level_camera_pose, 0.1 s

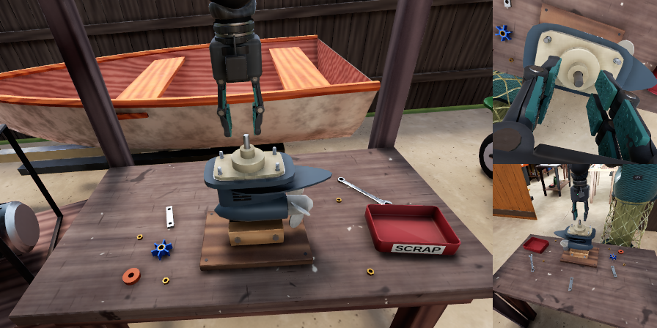R -25 228 477, -1 100 0, 100 1 2, 42. Base. Camera 553, -4 56 83, 100 7 0
R494557369499600500600501502042 B500500500

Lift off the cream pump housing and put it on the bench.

R495557369500600500600500502042
